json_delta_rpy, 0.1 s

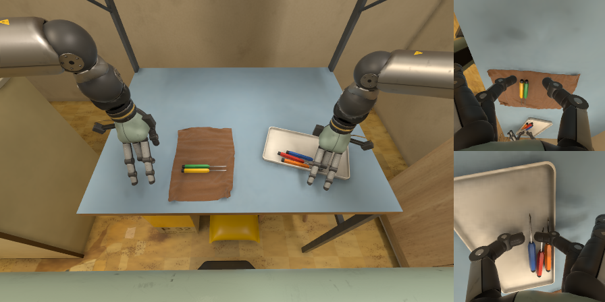R 474 -302 13, -10 4 -99, -92 37 11, 13, tips 0 -16 129, 23 102 129, 0 15 131, -23 102 129. L 465 207 93, 0 -14 -99, 100 0 0, 43, tips 0 32 145, 23 -103 129, 0 -29 147, -23 -103 129. Base. Camera 127 -1 573, 57 -1 -82, -1 -100 0

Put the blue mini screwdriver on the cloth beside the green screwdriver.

{"right": {"position": {"x": 0.4, "y": 0.2, "z": -2.4}}, "left": {"grip": 0.35}}
